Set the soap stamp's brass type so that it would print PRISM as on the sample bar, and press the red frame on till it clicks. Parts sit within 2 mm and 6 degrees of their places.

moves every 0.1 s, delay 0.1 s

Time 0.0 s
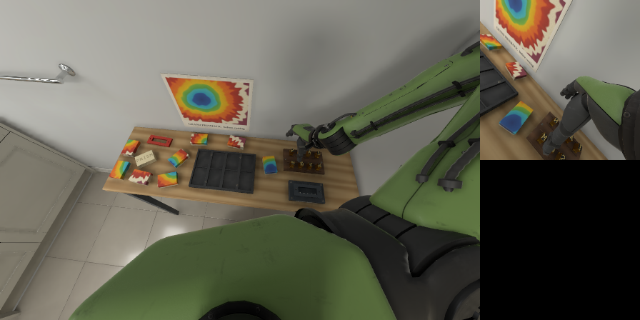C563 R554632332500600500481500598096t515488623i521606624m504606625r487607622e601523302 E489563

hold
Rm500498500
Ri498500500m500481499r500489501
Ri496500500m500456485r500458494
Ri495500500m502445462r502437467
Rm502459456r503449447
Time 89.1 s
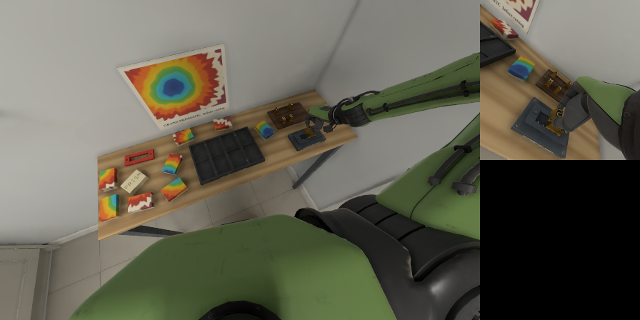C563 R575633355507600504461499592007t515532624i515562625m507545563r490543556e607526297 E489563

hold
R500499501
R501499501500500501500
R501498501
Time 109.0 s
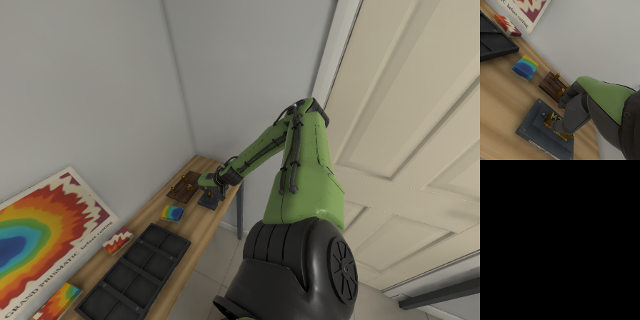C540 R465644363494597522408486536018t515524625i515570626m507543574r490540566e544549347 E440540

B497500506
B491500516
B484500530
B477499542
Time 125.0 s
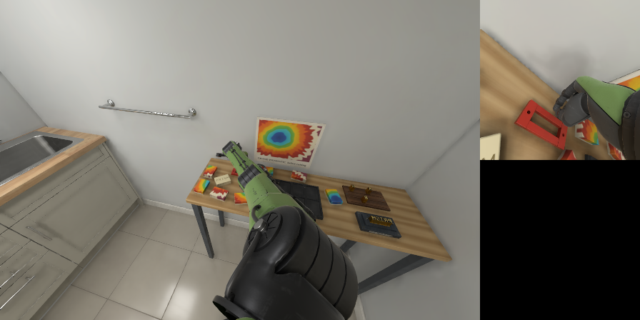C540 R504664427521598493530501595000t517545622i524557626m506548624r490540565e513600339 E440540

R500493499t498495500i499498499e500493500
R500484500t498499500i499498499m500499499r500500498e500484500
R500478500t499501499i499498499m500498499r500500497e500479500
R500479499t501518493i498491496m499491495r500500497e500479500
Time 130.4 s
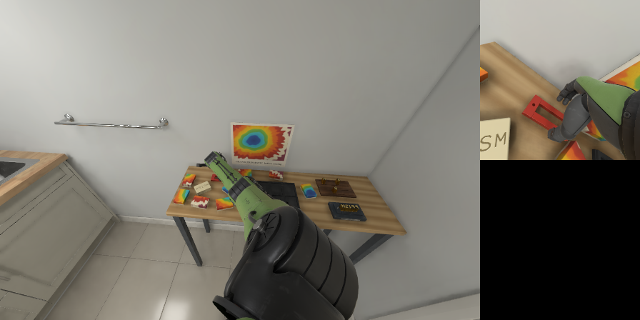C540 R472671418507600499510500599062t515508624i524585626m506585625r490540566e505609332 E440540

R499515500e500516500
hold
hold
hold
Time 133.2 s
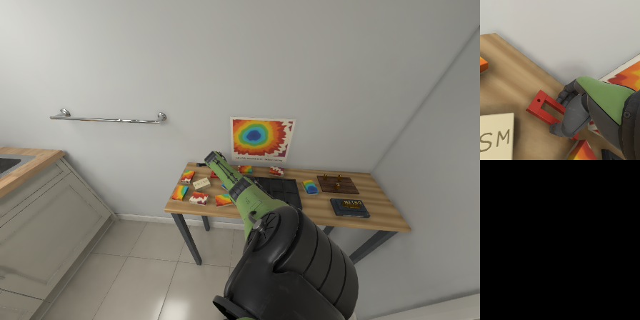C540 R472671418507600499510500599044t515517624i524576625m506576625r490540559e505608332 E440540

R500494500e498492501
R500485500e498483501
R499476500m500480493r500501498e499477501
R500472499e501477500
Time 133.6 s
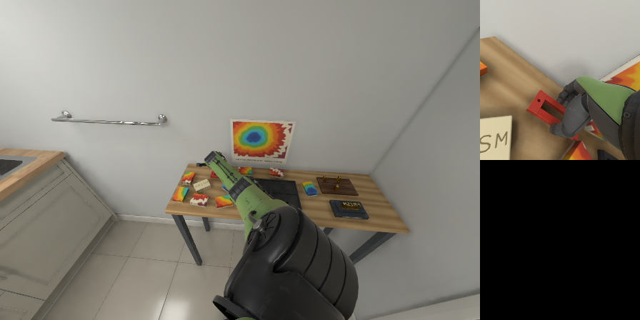C540 R472671418508600499510500599044t514517624i524576625m506576625r490542557e505608332 E440540

R500472500e501477501
R500475500e500477501
R500476500e500477500
R500476500e500477500
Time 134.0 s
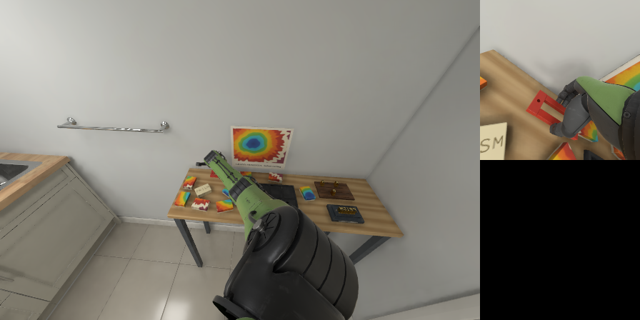C540 R472670418508600499511500599044t514517624i524575625m507576625r490542556e506608332 E440540

R500477499e500477500
R500477499e500477500
R500478499e499477500
R500482500e498477500
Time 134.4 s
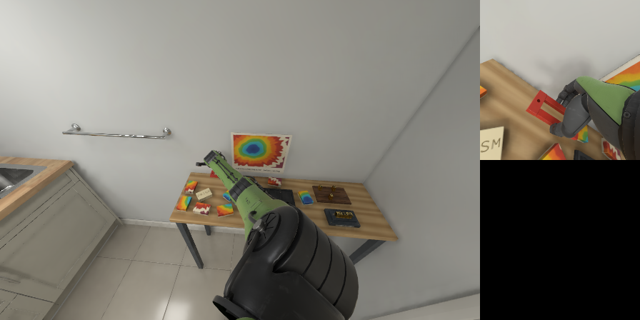C540 R472670418508600499511500599044t514517624i524575625m507576625r490542556e506608332 E440540

R500489500e498483500
hold
hold
hold
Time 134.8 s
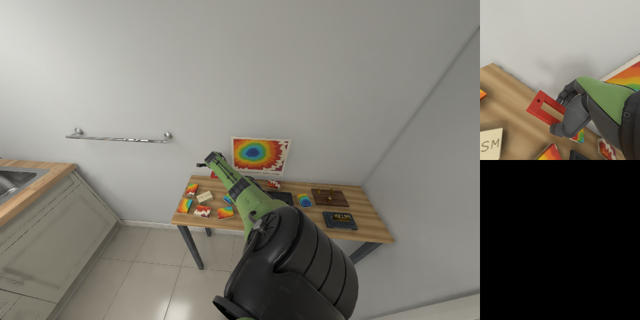C540 R472671418507600499510500599044t514517624i524575625m507576625r490542556e505608332 E440540

Rt506542485r500501500
hold
R504500501501500500500
R515502504505500500500
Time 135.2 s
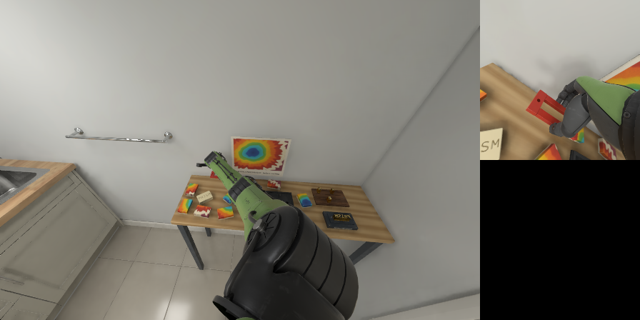C540 R472671418507600499510500599044t515517624i524576625m507576625r490543556e506608332 E440540

R529506507508499499500
R543508509511498499500
R550508509512498500500
R553508507511498500500
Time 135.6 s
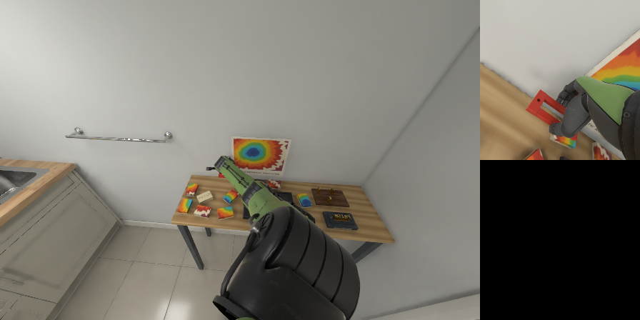C540 R486674422508599512509487599044t515517624i524576625m507576625r490543556e516611331 E440540

R554507505510497500500
R554506504509496499500
R554505502507496499500
R555503500505496500500
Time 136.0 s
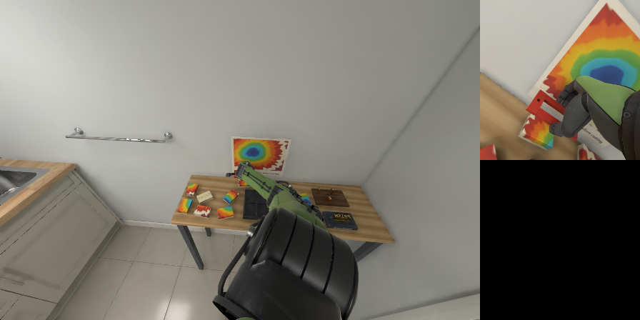C540 R512677425508596527503472596044t515517624i524576625m507576625r490543556e541610328 E440540

R556502498504496500500
R556501497502495500500
R556500495501495500500
R554499493499495500500
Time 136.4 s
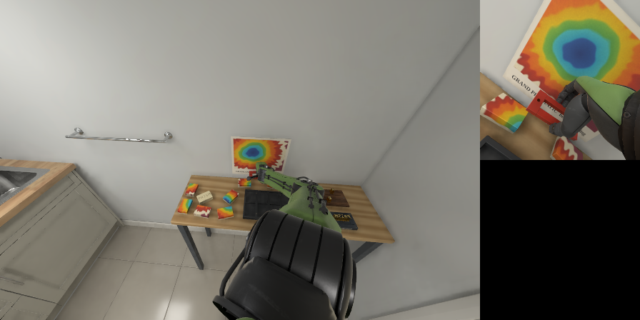C540 R536678424505595531496469595044t515517624i524576625m507576625r490543556e557602327 E440540

R554499491497496500500
R554499488496496499500
R553499485494497499500
R552499482493497499500
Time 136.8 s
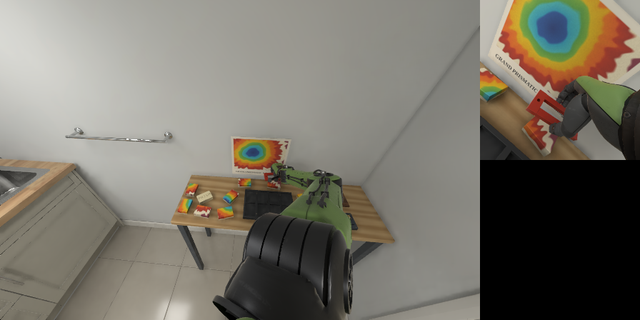C540 R559678420504596526490474596044t515517624i524576625m507576625r490543556e566593326 E440540

R550500480492498499500t503542485i498477494
R548502477492498499500
R547504473492499499500
R546505469491499499500
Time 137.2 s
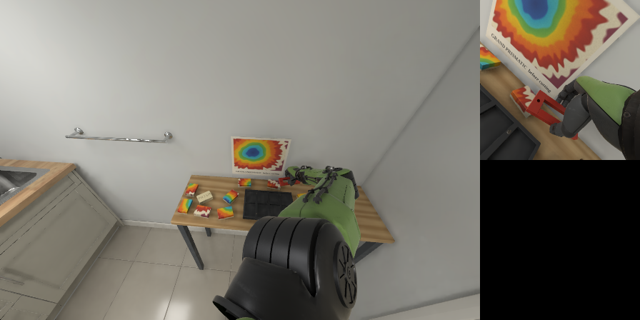C540 R578678411505598517487484598044t514517624i525575625m507576625r490543556e571589325 E440540

R542507467491500499500
R539509464492500499500
R535509465492500498500
R528507470494500499500
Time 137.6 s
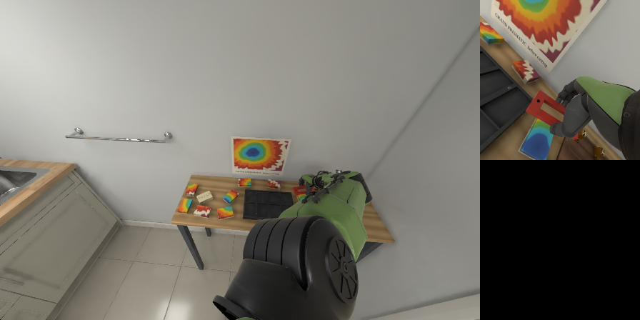C540 R597682395506600503486498599044t514517624i525575625m507576625r490543556e577588319 E440540

R518505479496500499500t506542485m498479492
R508503489
R501501497499500500500
hold
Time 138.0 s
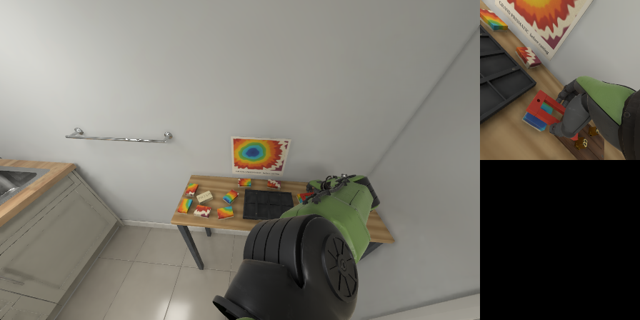C540 R602684389507600500486501599044t515517624i525575625m506576625r490543556e578589317 E440540

hold
hold
hold
B500500492
B500500476
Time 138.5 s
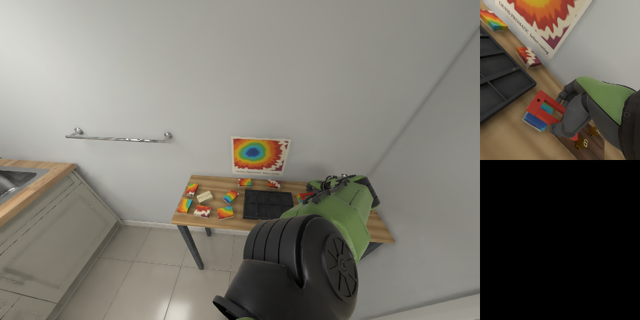C540 R602684389507600499486502599044t515517624i525575625m506576625r490543556e579589317 E440540

R501500499 B500500457
R503500498 B500500445
B500500440
B500500444
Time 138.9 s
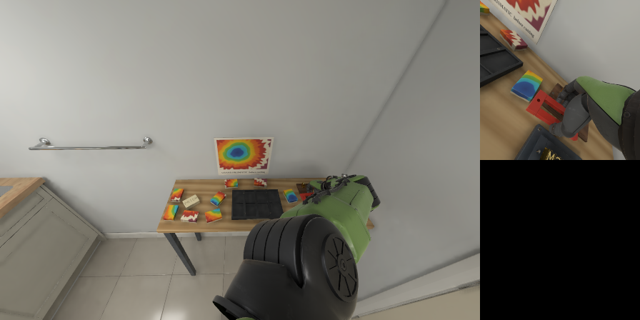C540 R603684389507600499486502599044t515517624i525575625m506576625r490543556e578589317 E440540

B500500455
B500500474
R498499501
R497499502
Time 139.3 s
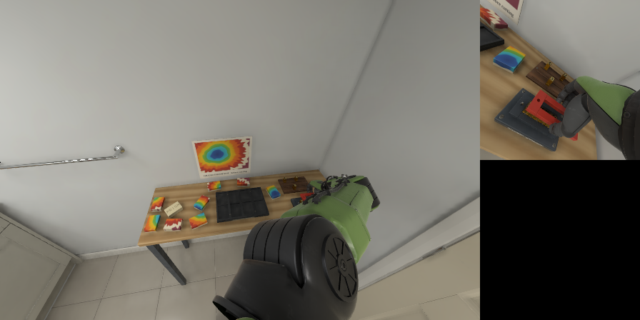C540 R603684389507600499486501599044t515517624i525575625m506576625r490543556e578589317 E440540

hold
hold
hold
R500499499
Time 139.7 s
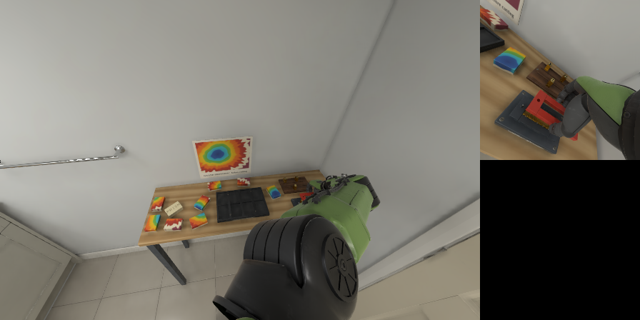C540 R602684389507600499486502599044t515517624i525575625m506576625r490543556e578588317 E440540

R500495500e500496500
R500489500t503542485i497477494m500480493e500490500
R499486500e500486500
R499488499e500489499
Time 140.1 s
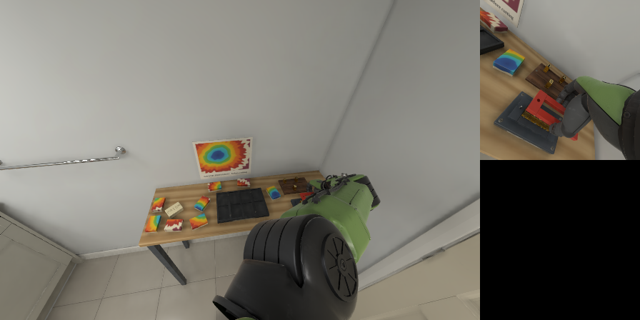C540 R602683389507600499486502599044t515517624i524575625m506576625r490543556e578589317 E440540

hold
hold
hold
hold
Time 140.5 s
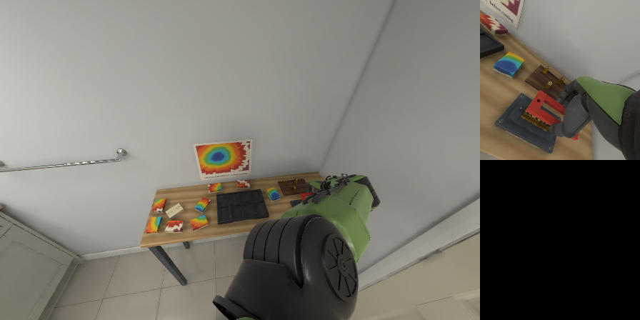C540 R602684389507600499486502599044t514517624i524575625m506576625r490543556e578588317 E440540

hold
B500500498
B500500491
B500500484
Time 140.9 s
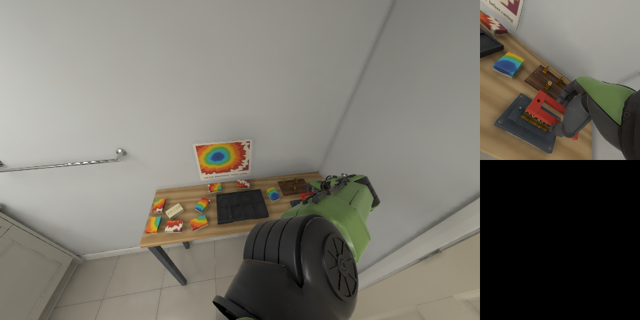C540 R602684389507600499486502599044t514517624i524575625m506576625r490543556e579588317 E440540

B500500485
hold
hold
hold
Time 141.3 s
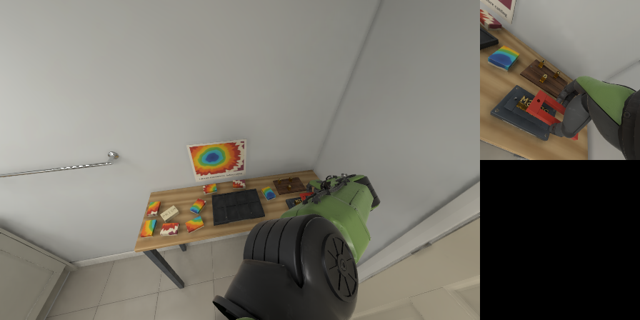C540 R602684389507600499486502599044t514517624i524575625m506576625r490543556e578588317 E440540

R487498505500498500500 B500500500
R475499508499496500500
R473507504500496499500
R477515497501498498500
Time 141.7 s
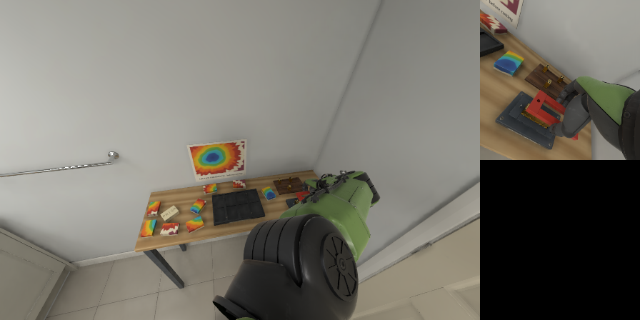C540 R594685391507600499482502598044t514517624i524575625m506576625r490543556e578586319 E440540

R486512495
hold
hold
hold
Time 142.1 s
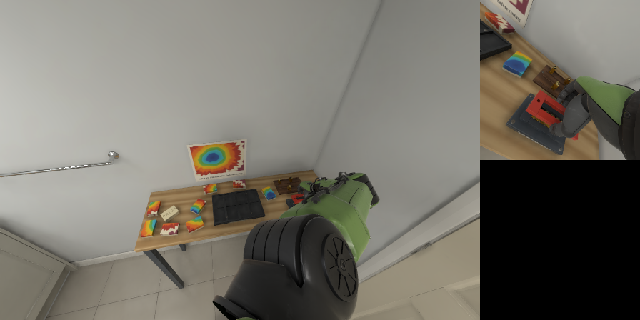C540 R591688390509600500482502598044t514517624i524575625m506576625r490543556e578587318 E440540

R501500500
R501500500
R501500500
R501500499
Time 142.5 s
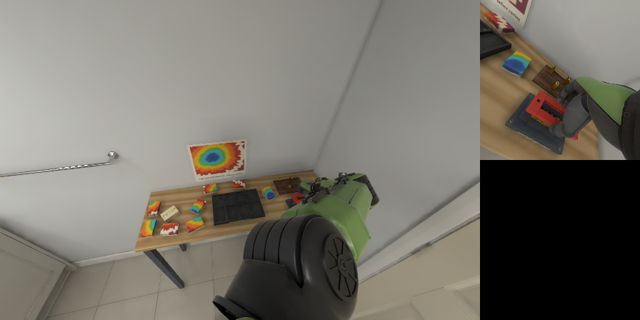C540 R591688390509600500482501598044t514517624i524575625m506576625r490543556e578588318 E440540

hold
R500500500
hold
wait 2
R500502500
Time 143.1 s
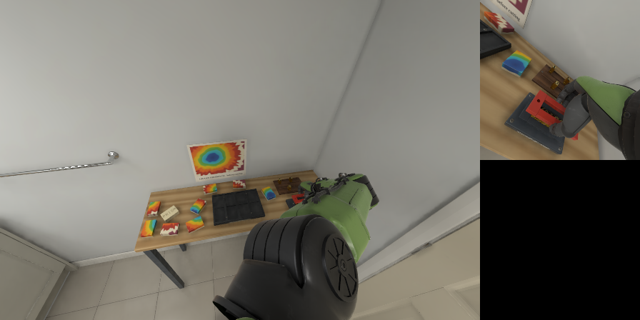C540 R592688390509600500482501598044t514517624i524575625m506576625r490543556e578588318 E440540

R500508500e500508500
R500514500e500514500
R500515500e500515500
R500509500
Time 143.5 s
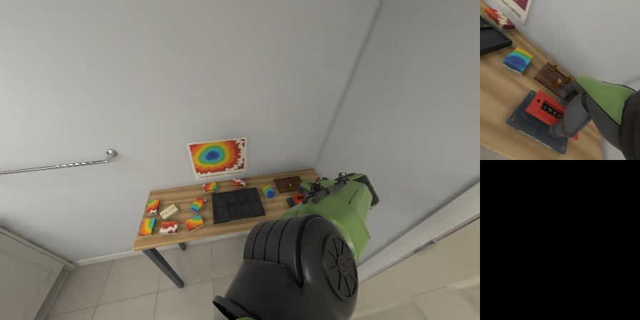C540 R592688390508600500482502598044t514517624i524575625m506576625r490543556e578588318 E440540

hold
hold
hold
Rt505542485
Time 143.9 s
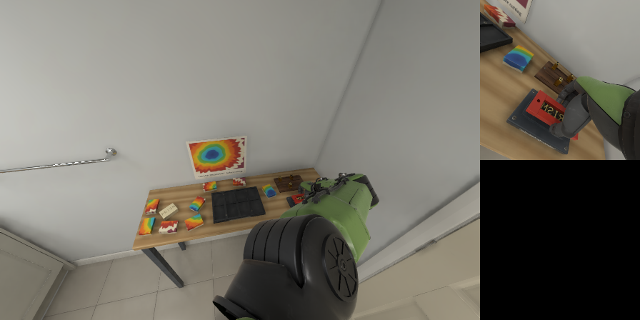C540 R592688390509600500482501598044t514517624i524575625m506576625r490543556e578588318 E440540

hold
hold
R500503500e500504500
R500510500e500511500
R500516500e500517500
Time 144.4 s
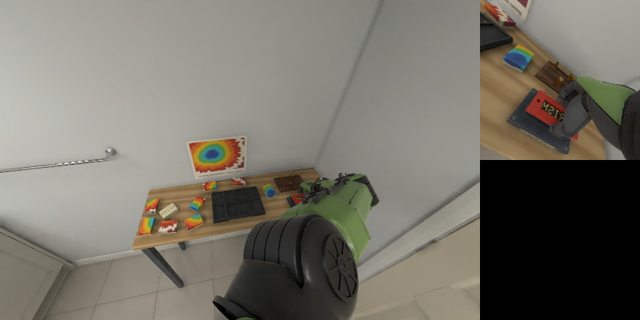C540 R592688390508600500482501598044t515517624i524575625m506576625r490543556e578588318 E440540

R500517501e500518500
R500513500e500513500
hold
hold
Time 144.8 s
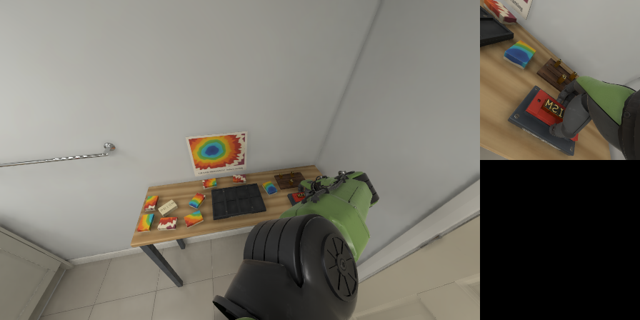C540 R592685392509600501482501598044t514516624i524574625m506574624r490543556e579587321 E440540

R501510499
Rm499483495
hold
R501508498
R501504498e500499496
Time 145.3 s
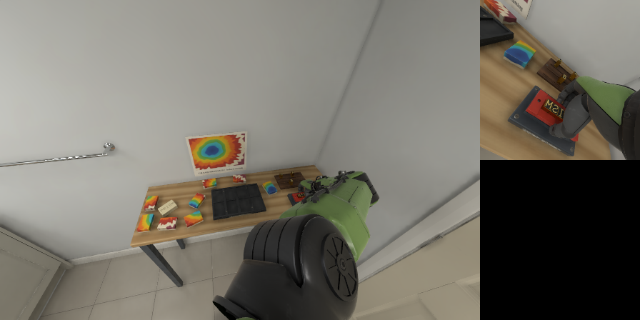C540 R592685392509600500482501598044t514516624i524574625m506574624r490543556e579587320 E440540

R501498499e500494496
R501495499e500492497
Re500495498
hold
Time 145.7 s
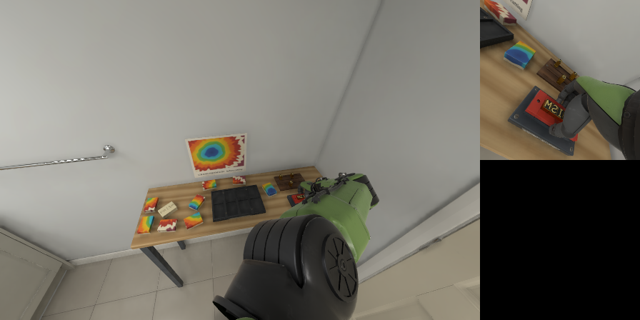C540 R591688389508600500482501598044t515516624i524574625m506575624r490543556e578588317 E440540

hold
Rm500481494
hold
Rt503533491i498483496m500485496
Rt500512498i499494499m499495499
Rt500499500i500501500m499501500
R500497499t500498500i500502500m499502500
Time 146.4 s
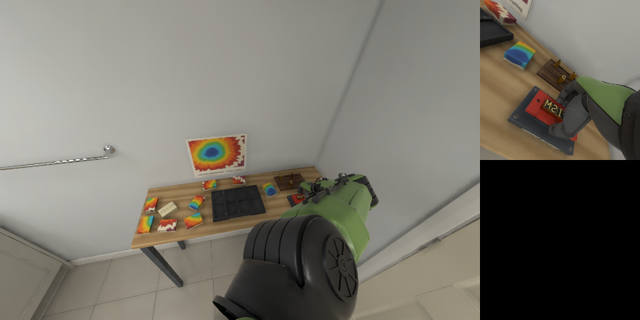C540 R592688390508600500482501598045t515515625i524575625m506575625r490543556e578588317 E440540

Rt500498500i500503500m500503500
Rt500497500i500504500m500504500
Rt500490499i500512500m500512500r500498504
Rt500492500i500510500m500509500r500499505
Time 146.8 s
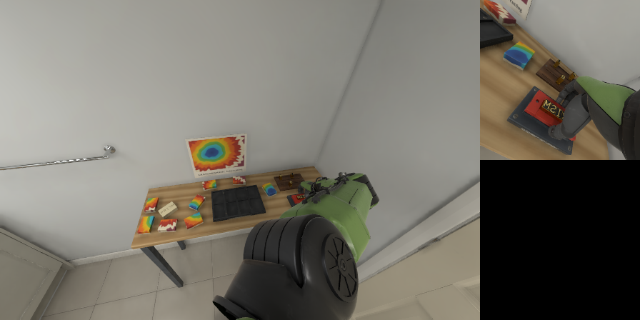C540 R592687390509600500482501598051t515513625i524578625m506579625r490543556e578588318 E440540

Rt500495500i500506500r500499505
Rr500499506
Rt500501500
Rr500499504
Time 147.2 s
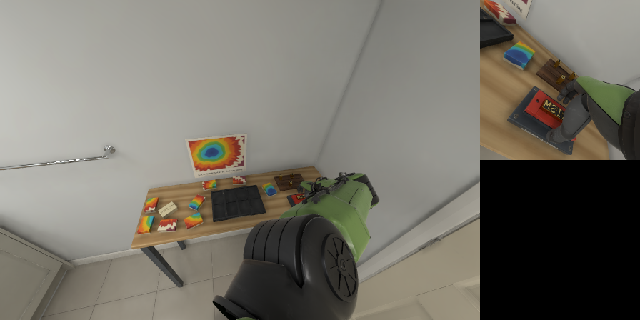C540 R592688390508600500482501598068t515505624i524588625m506587625r490541563e578588318 E440540

Rt500501500
hold
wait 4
R500499500
R500494500499500500500
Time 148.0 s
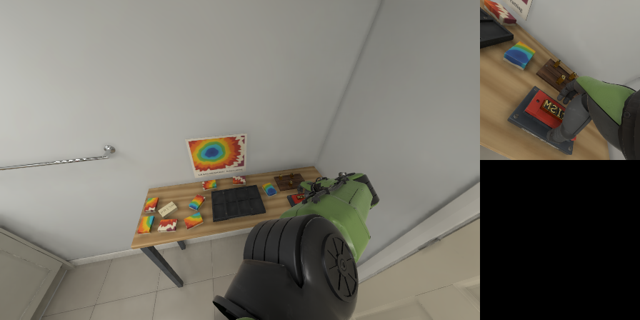C540 R592688390508600500482502598067t515506624i524588625m506587625r490540566e578588318 E440540

R500487501497500500500
R500479501494500500500
R500475501491500501500
R506473501490500502500
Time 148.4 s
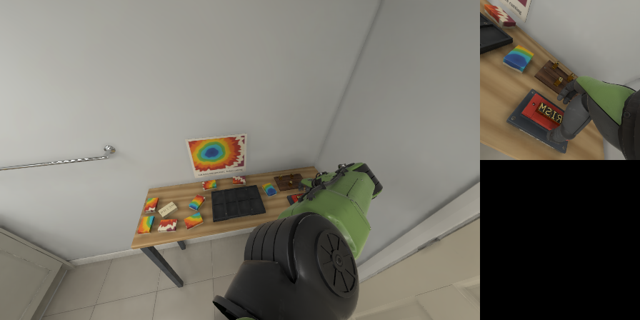C540 R592680390508599492482510598067t515506624i524588625m506587625r490540566e578578323 E440540

R513473500491500504500
R520475500493500504500
R523478498496500504500
R520483498
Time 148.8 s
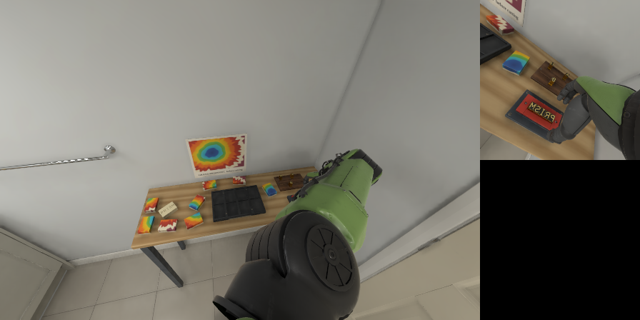C540 R599669390503598482481519596067t515506624i524588625m506587625r490540566e577574325 E440540

R515489498
R507494498
R502498499
hold
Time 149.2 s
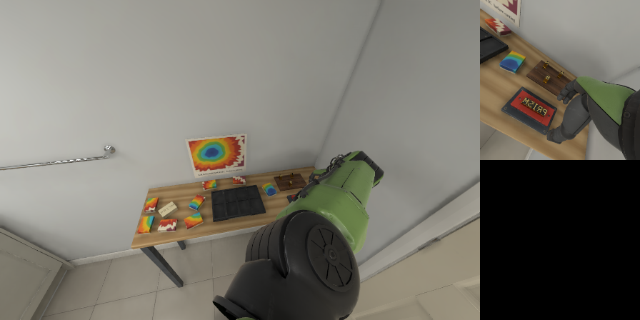C540 R603666389502598481481519596067t515506624i524588625m506587625r490540566e577575325 E440540

hold
hold
hold
hold
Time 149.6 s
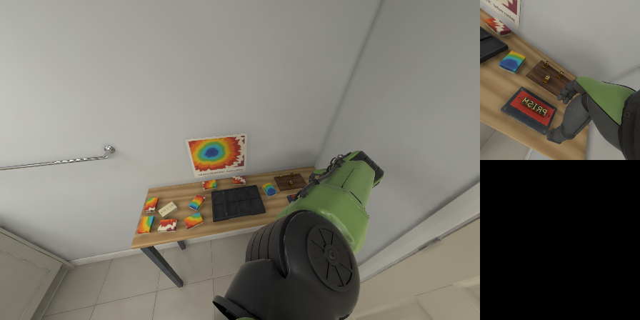C540 R603666389502598481481519596067t515506624i524588625m506587625r490540566e577575325 E440540

hold
hold
